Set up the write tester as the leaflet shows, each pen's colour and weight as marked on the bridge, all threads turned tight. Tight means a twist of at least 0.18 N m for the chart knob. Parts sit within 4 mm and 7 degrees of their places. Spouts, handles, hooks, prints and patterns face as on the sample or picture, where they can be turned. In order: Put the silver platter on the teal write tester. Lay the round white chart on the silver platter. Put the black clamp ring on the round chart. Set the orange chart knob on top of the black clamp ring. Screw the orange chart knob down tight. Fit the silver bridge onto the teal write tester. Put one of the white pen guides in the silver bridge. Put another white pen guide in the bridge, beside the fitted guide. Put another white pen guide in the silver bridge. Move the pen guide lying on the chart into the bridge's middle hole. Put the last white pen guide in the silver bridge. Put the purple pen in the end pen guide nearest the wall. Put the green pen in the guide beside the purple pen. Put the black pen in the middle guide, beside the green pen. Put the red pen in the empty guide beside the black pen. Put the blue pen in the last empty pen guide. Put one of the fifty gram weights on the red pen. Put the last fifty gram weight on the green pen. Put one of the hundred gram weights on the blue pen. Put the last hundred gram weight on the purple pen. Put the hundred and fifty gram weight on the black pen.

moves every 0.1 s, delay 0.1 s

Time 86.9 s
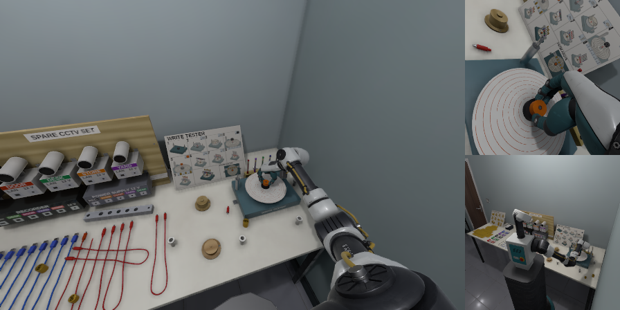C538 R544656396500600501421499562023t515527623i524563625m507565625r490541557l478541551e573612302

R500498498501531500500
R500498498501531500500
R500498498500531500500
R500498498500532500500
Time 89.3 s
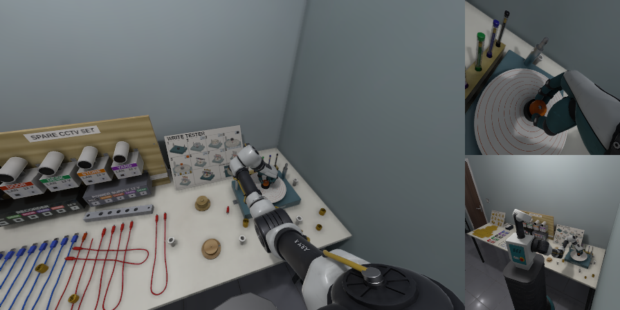C538 R544656396500600501599499512023t516527624i524563625m507565625r490543556l478541551e529612312

hold
Rt502513496i498491497m499492497
Rt500502500i500499500m500499500
Rt500498500i500502500m500502500
Rt500496500i500504500m500504500
R498498498t500493500i500509500m500507500r500499501l500499501
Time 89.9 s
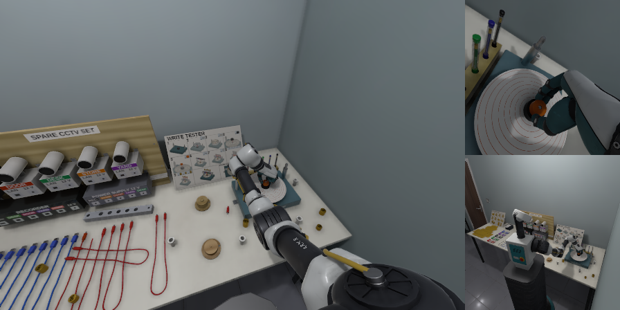C538 R544656396501600501599499511027t515525624i525566626m507568626r490543556l478541551e529612312

Rt500494500i499509499m500507499r500499502l501498503
Rt500497501r500498506l500498505
Ri499502500m499501500r500499504
R500498499500499500500i500499500r500499507l500500502
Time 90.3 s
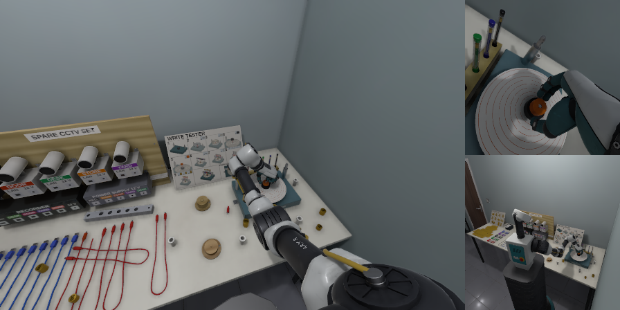C538 R544656396500600501599499511041t515519624i524575625m507575625r490541560l478539554e529612312

R500498499500495500500l500501503
R500498499500489500500
R500498498500484500500r500500502
R500498499500480500500l501500501
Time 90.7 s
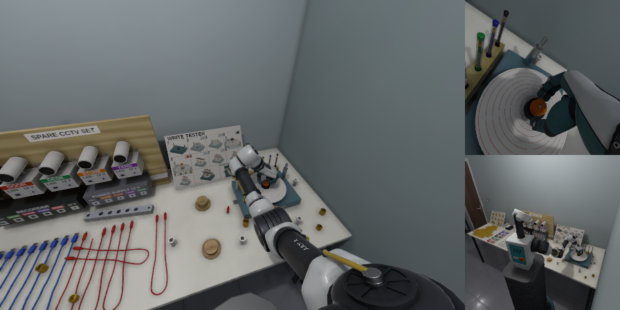C538 R544656396500600501598500520039t515520625i524574625m506574625r490541565l478540558e531615309

R500498499500479500500
R500498499500478500500
R500498498500478499500l500499501
R500498498500478499500
